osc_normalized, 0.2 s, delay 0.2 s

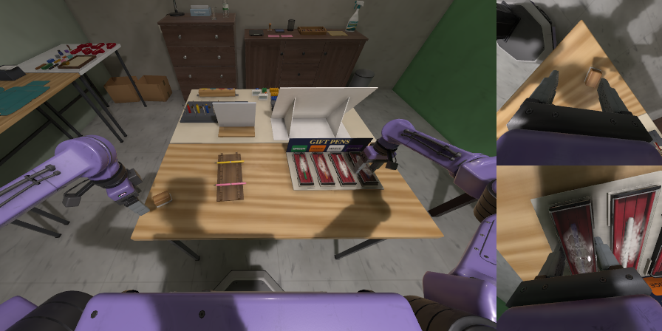R 563 -509 34, 0 0 -100, -1 100 0, 56. L 360 340 142, 0 0 -100, 79 62 0, 75. Base. Head 0 52. Camera 126 0 613, 62 0 -78, 0 -100 0

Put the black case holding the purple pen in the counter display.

[0.002, -0.003, -0.006, 0.000, 0.000, 0.000, 0.00, 0.000, 0.000, 0.000, 0.000, 0.000, 0.000, -0.59, 0.000, 0.000, 0.000, 0.000, 0.000]
